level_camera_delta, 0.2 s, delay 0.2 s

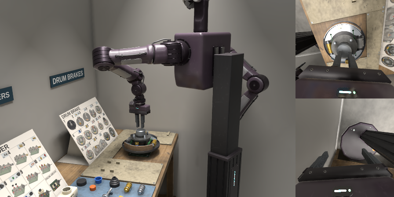R 446 775 1501, 1 100 1, 3 1 -100, 110. L -52 490 1381, 1 100 0, -87 1 49, 20. Base. Camera 1502, 0 24 97, 100 2 0

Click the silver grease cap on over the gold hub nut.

R501500500500500500500 L517463561500500500558 B500500500
